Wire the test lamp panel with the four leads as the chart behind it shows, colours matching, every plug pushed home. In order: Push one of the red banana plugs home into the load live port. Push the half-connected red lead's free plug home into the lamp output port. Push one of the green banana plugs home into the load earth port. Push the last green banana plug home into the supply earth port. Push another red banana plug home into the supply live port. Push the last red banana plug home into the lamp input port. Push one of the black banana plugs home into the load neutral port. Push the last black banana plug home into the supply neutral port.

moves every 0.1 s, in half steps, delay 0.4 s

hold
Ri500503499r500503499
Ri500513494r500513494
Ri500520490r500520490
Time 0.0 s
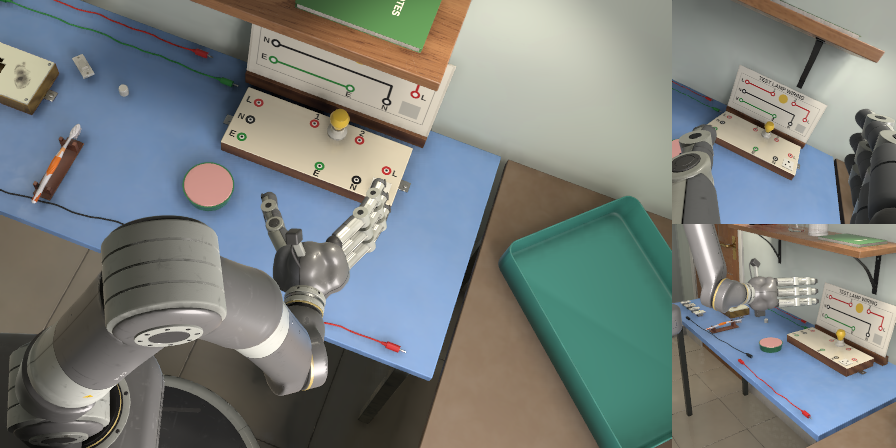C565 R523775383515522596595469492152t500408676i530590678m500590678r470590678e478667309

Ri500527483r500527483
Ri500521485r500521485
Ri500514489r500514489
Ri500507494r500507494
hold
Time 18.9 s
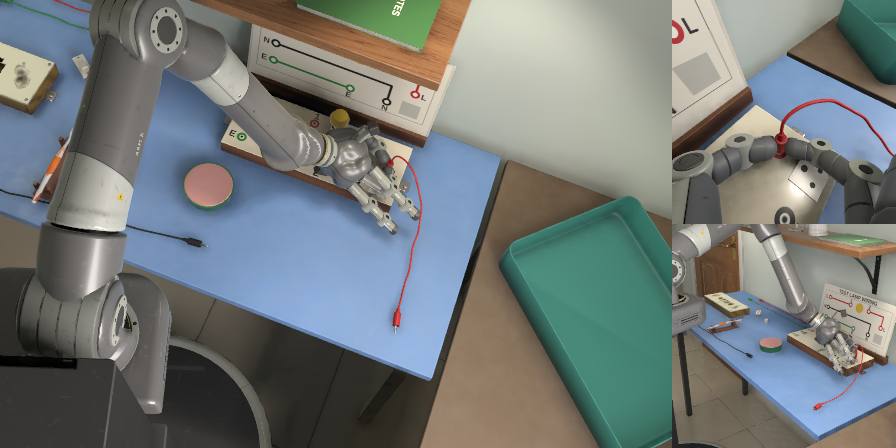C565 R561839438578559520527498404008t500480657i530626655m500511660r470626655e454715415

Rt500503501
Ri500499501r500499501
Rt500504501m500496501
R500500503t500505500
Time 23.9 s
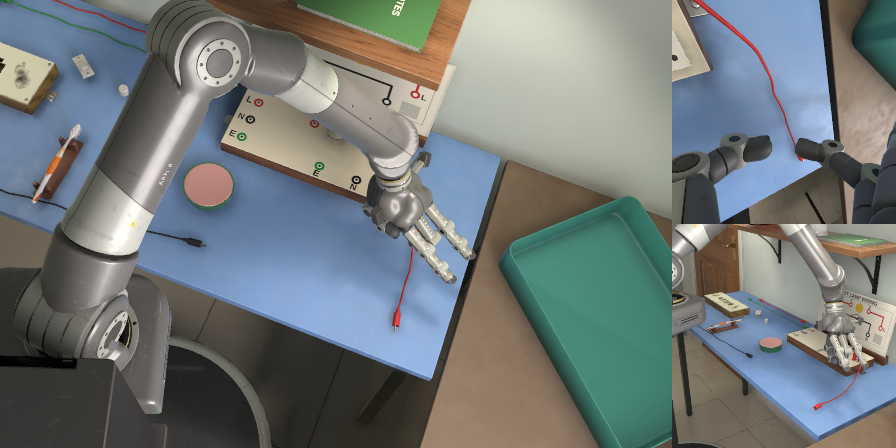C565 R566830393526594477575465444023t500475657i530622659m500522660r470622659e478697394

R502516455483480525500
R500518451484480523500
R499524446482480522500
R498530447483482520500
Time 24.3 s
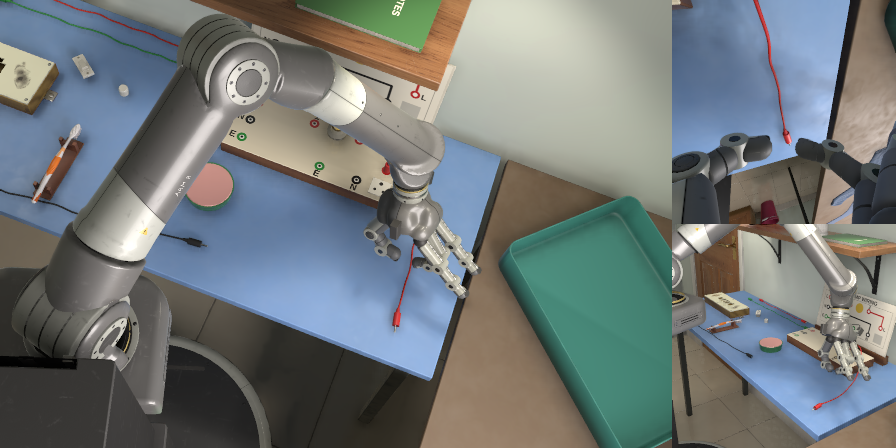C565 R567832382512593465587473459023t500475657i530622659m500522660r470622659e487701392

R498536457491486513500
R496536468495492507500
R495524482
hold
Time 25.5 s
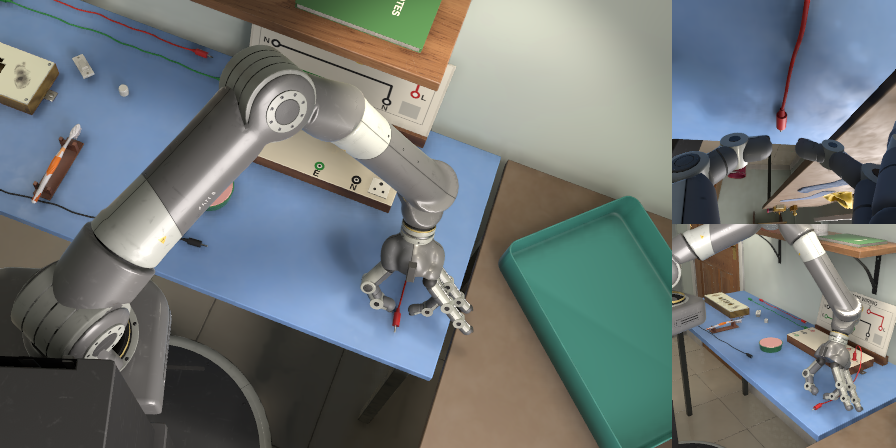C565 R566844364499586449598492484023t500475657i530622659m500522660r470622659e498713391

R500516500
R500512500
hold
hold
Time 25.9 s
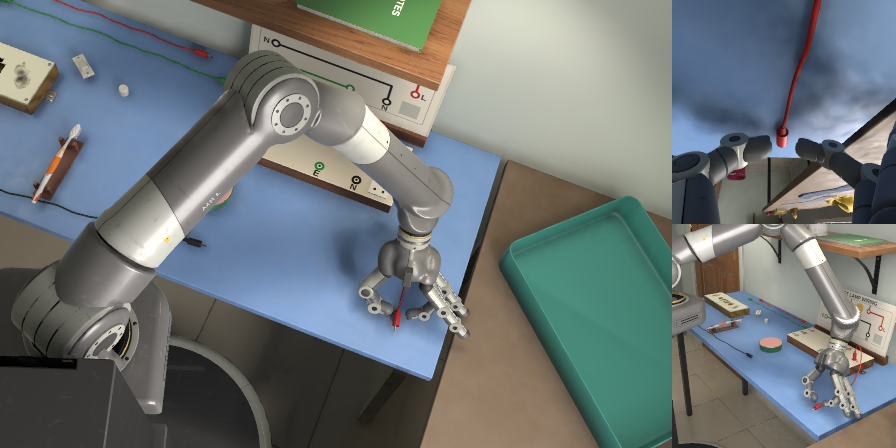C565 R566850364500586449598491484023t500475657i530622659m500522660r470622659e499718393

R500504500t500503501i500503497m500496501r500503497
R500506500t500504501
Rm500495500
R503506500t500503501m500495500r500503497
Rt500503501m500495500
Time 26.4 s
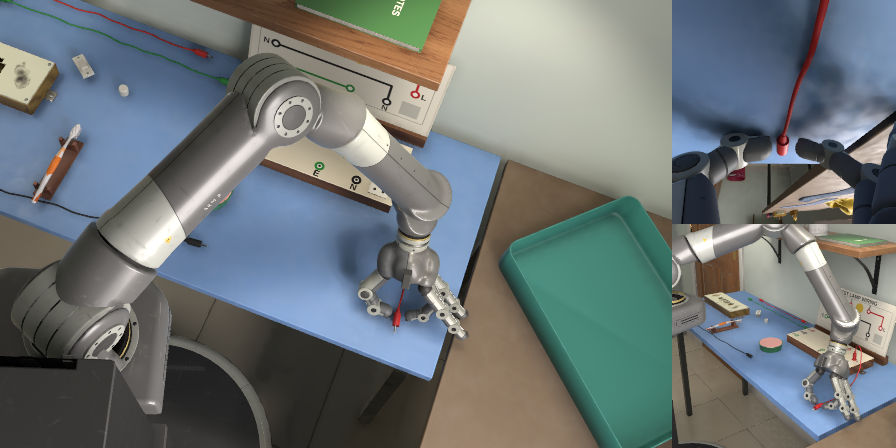C565 R566852364500586449598491484023t500475657i530622659m500522660r470622659e500719393

Ri500503497m500495500
Rt500503501m500495500
Rt500503501m500499500
Rt500499500m500499499
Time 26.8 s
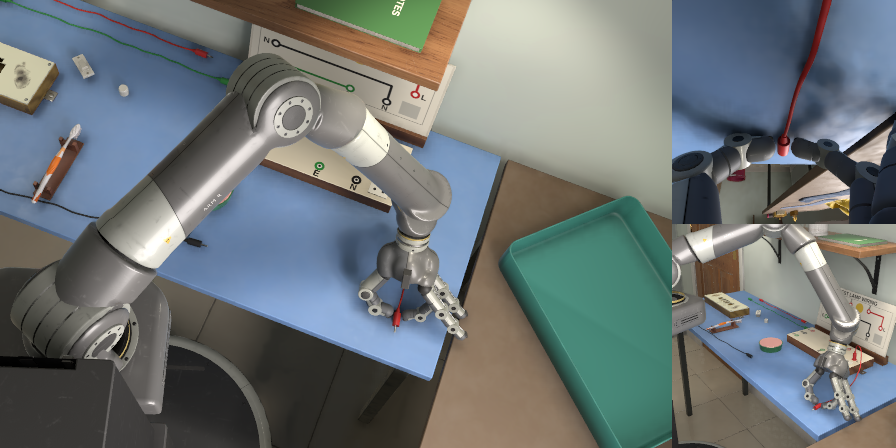C565 R566853364500586449598491484015t500479657i530622660m500517660r470621660e500719393

Rt500504498i500501499m500491495r500502498
Rt500509495i500498502m500482489r500498501
Rt500513493i500494505m500477485r500495504
Ri500491507r500494505
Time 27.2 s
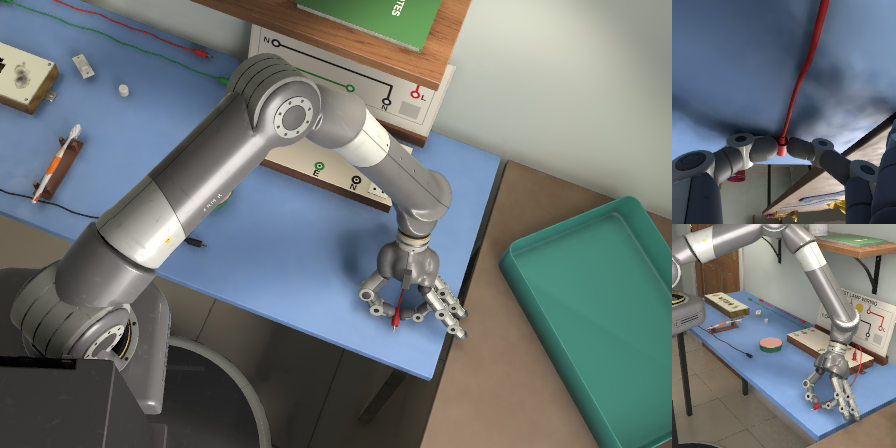C565 R566853364500586449598491484008t500481657i530621660m500513661r470621660e500719393

Ri500506495r500505496
Ri500508493r500505496
Ri500509492r500505496
Ri500503497r500506494
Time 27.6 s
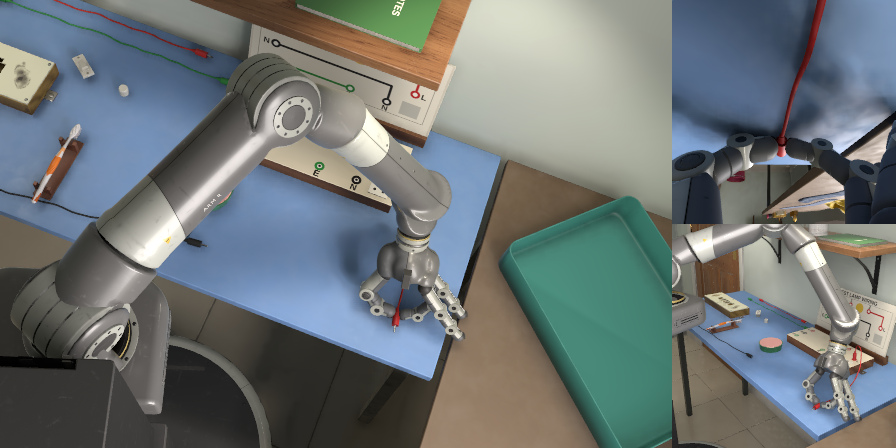C565 R566853364501586449598490484007t500482657i530620661m500511660r470615665e500719393

Ri500499501r500507494
Ri500498502r500507494
hold
hold
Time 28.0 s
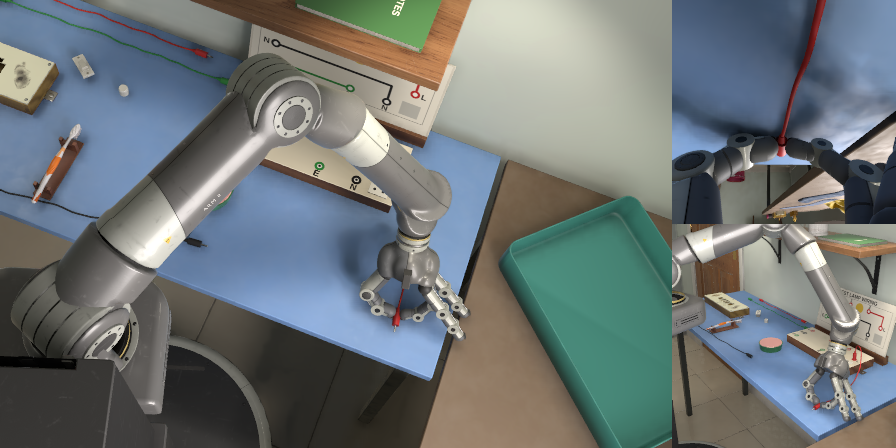C565 R566853364501586449598490484006t500482657i530625657m500512660r470618663e500719393

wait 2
R498498499
R498488499
R495470504500502497500
R489456509501504496500
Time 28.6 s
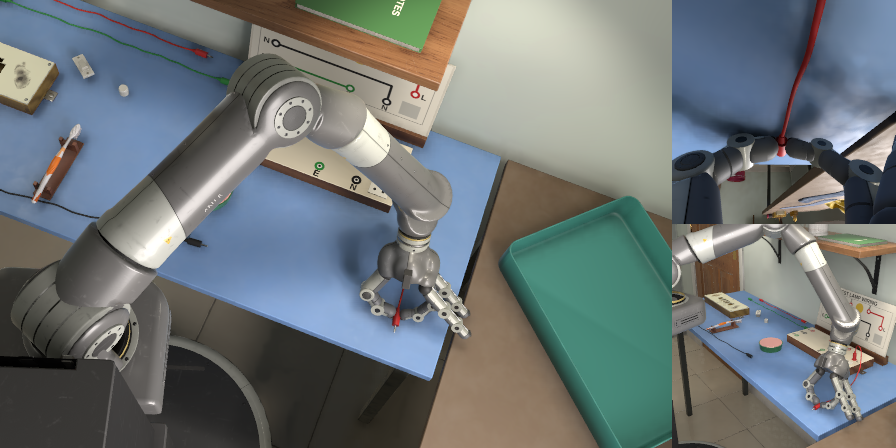C565 R566853364500586449598491484006t500482657i530625657m500512660r470626656e500719393

R479450522506508487500
R473452535512514479500
R471458538514518476500
R471468538513518475500
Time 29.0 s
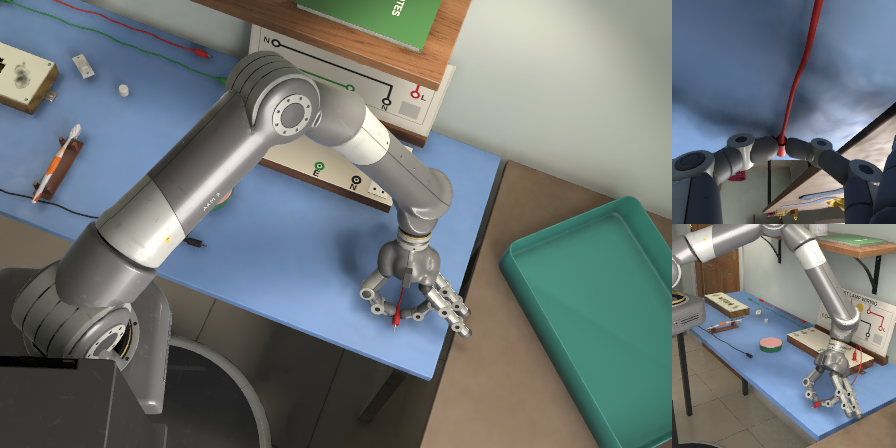C565 R566850364501586449598490484006t500482657i530625657m500511660r470626656e499717393

R476472537513518475500
R476476537516518474500
R479478534516518474500
R479478534516518474500
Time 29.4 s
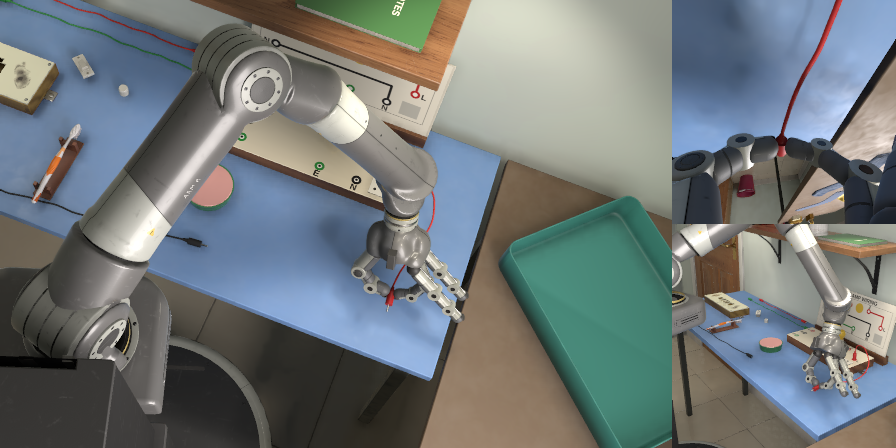C565 R561840370507589455595480475006t500482657i530625657m500511660r470626656e488705394

R479480537516518474500
R479482537514518473500
R479484537514516473500
R481486538516516474500
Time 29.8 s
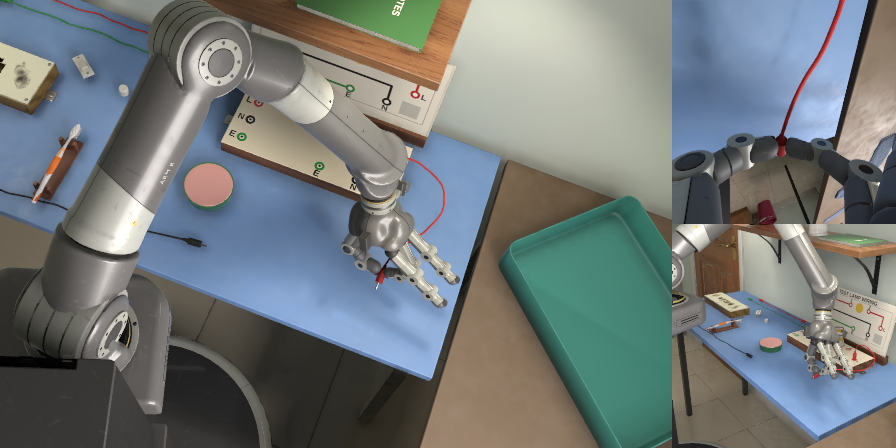C565 R556834379521591464583464457006t500482657i530625657m500511660r470626656e475698396

R481486538516518474500
R482486539516518474500
R481488541516516474500
R481488541518516474500
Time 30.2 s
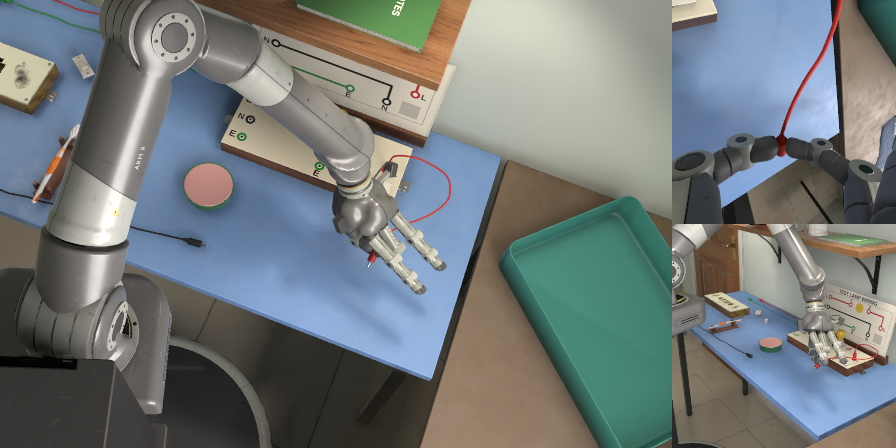C565 R552830387533589470569455443006t500482657i530625657m500511660r470626656e460695401

R482488539518516474500
R484488540516516474500
R484490543516516474500
R485490546518516474500
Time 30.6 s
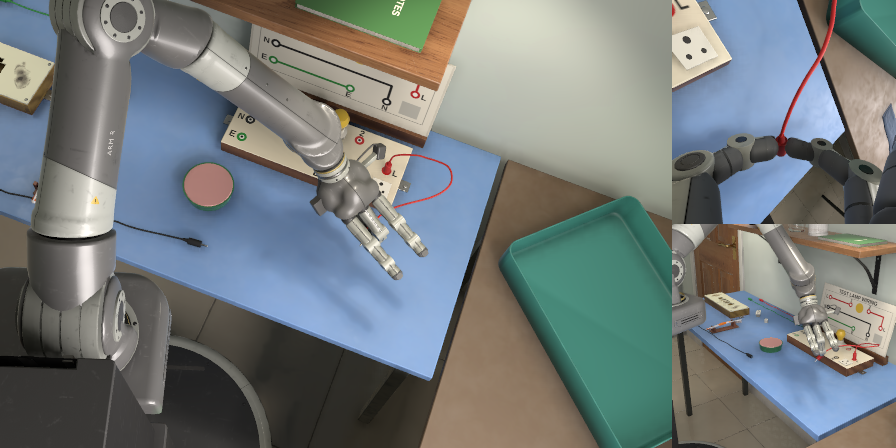C565 R548826397549584476548451428006t500482657i530625657m500511660r470626656e444699407

R487490547520516475500
R488492548520516475500e422574514
R487494550520516475500e424584510
R488494552519516477500e429592507
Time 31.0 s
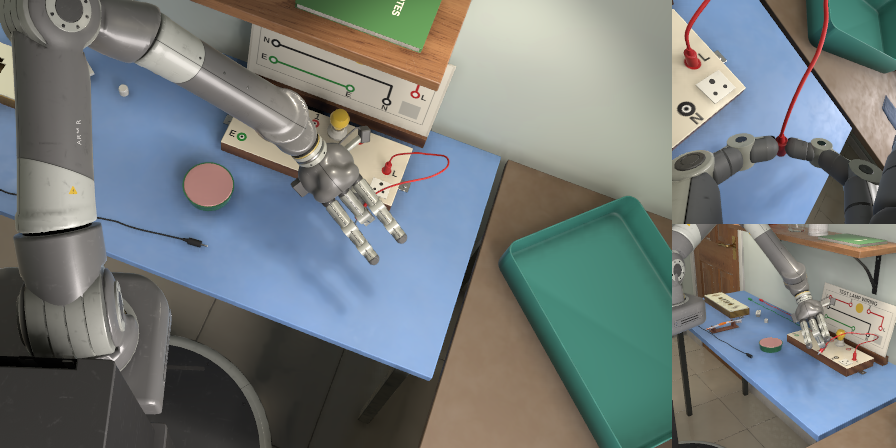C565 R545824405560577479531453417006t500482657i530625657m500511660r470626656e426708412

R490494556519516477500e433598502
R492496560522516476500e447600499
R495498563522518479500e460604498
R497502567523518482500e478600499
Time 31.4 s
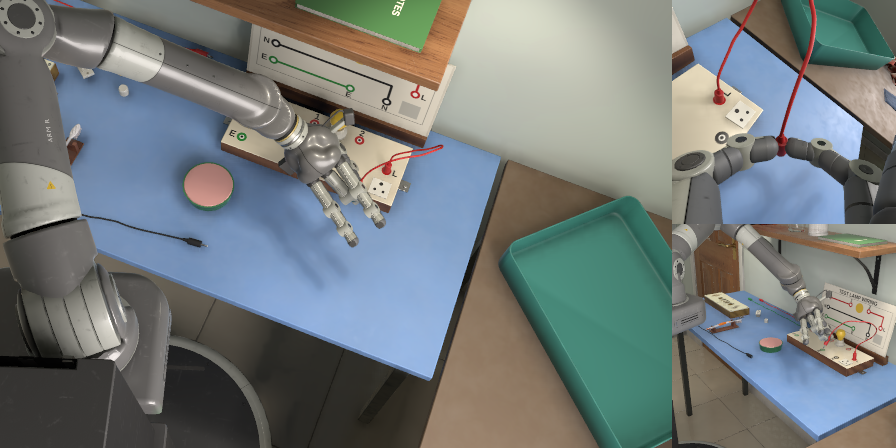C565 R542821417573566482509464407006t500482657i530625657m500511660r470626656e408724415

R503508576522516483500
R510512580522516486500
R518526579520514489500
R523540572512510494500
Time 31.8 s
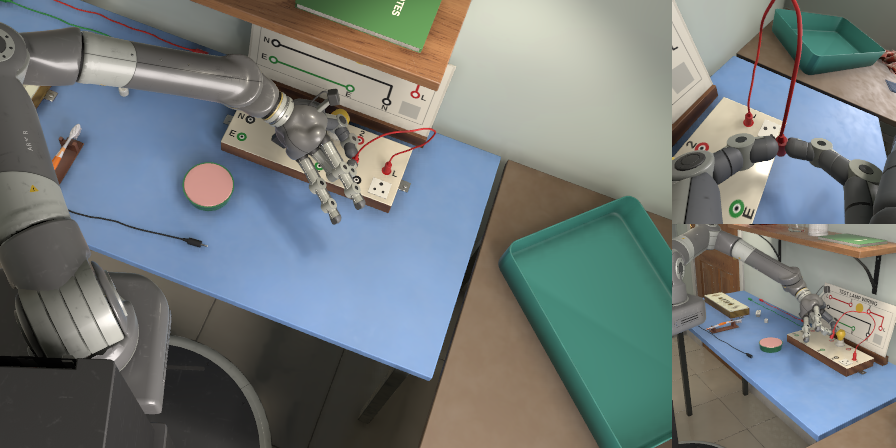C565 R541820430581555481491480403006t500482657i530625657m500511660r470626656e397747416

R520546551507504497500
R515544528
R508534510
R503524502
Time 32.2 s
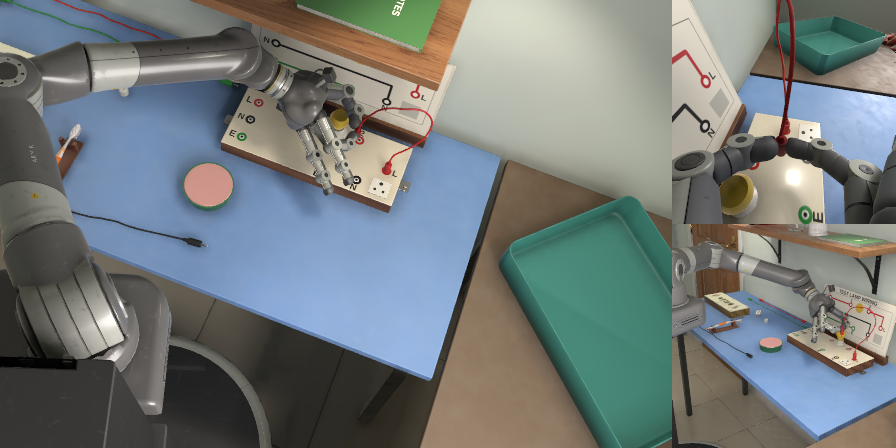C565 R543823448584549478476498403006t500482657i530625657m500511660r470626656e400766417

R500512500
hold
R500500500
hold
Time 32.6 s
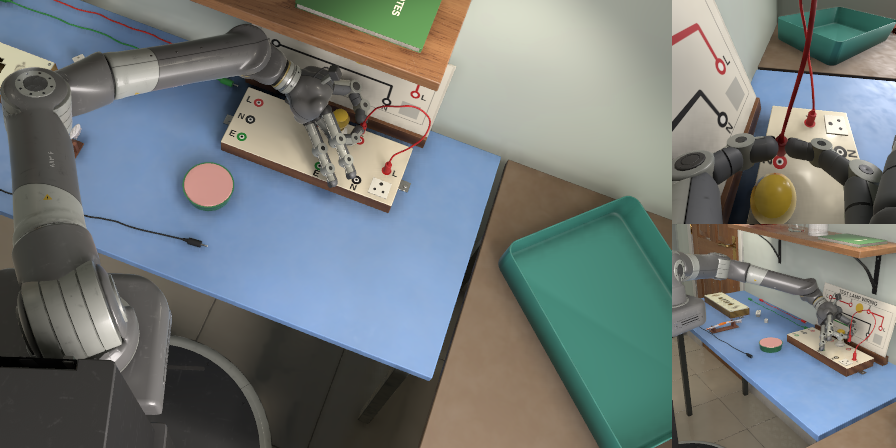C565 R546832455584549478474501403006t500482657i530625657m500511660r470626656e407775418

hold
hold
hold
hold
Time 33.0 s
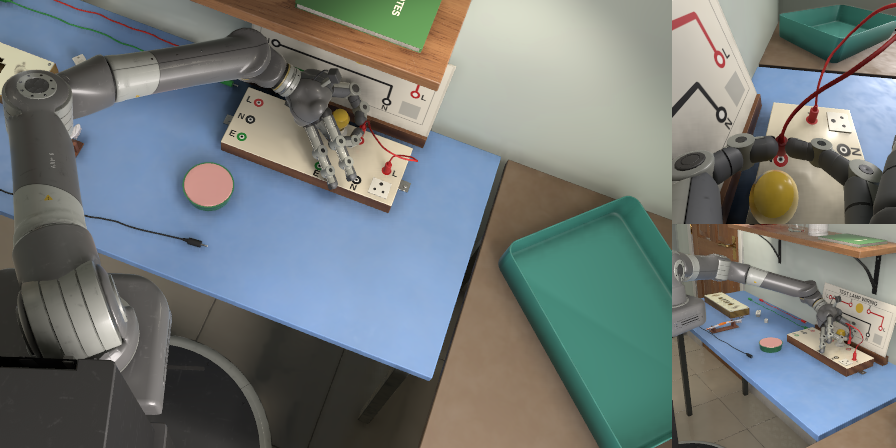C565 R546834455584549478475501403006t500482657i530625657m500511660r470626656e407776418

hold
hold
hold
R500508497498500499500
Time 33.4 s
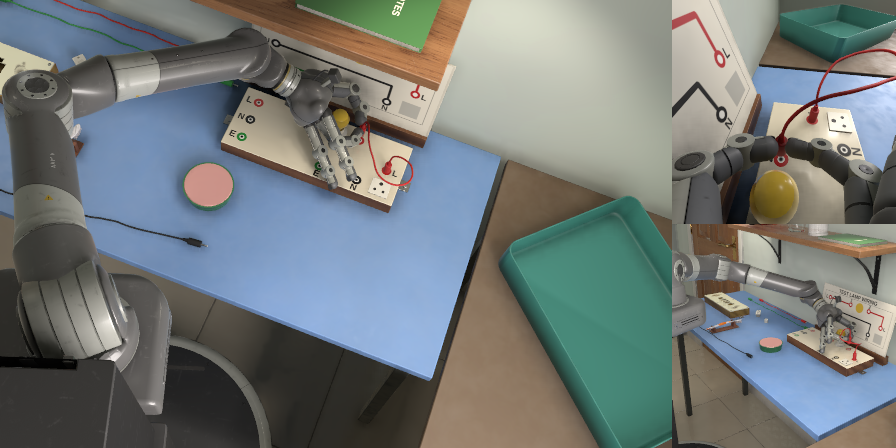C565 R546834455584549478475501403006t500482657i530625657m500511660r470626656e407776418

R500516497
R500514500
R500508500
R500508500
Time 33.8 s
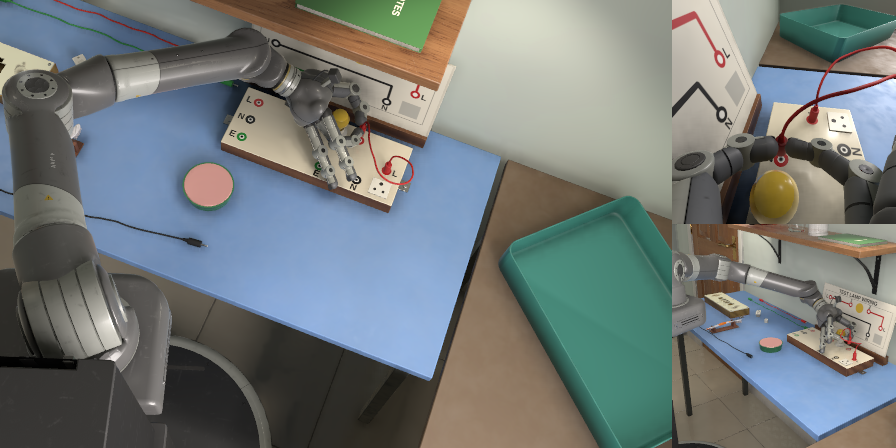C565 R546834455584549478475501403006t500482657i530625657m500511660r470626656e407776418

R500510500
hold
hold
hold
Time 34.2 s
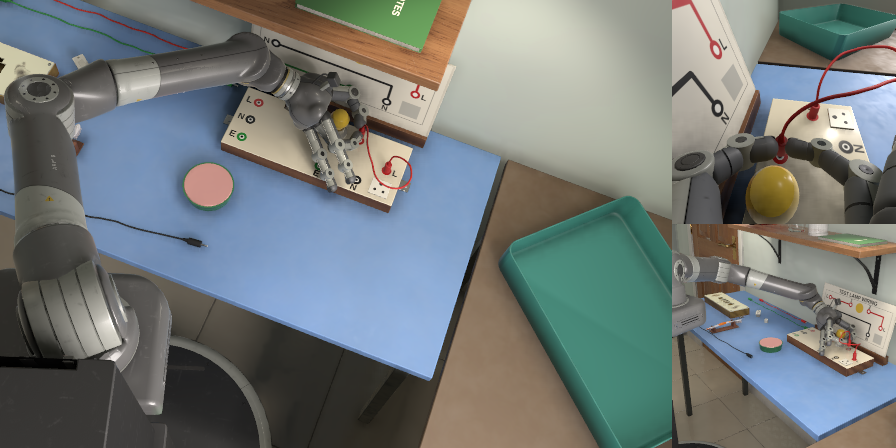C565 R546837455585548478475500403006t500482657i530625657m500511660r470626656e408778418

hold
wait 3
R500504500
R500508500
R501510498
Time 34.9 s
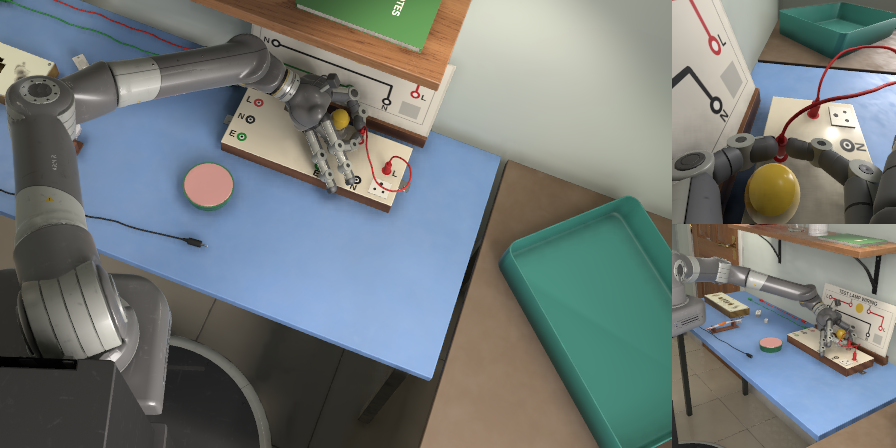C565 R546838455585549478475500403006t500482657i530625657m500511660r470626656e408779418

hold
hold
R500504500
hold
hold
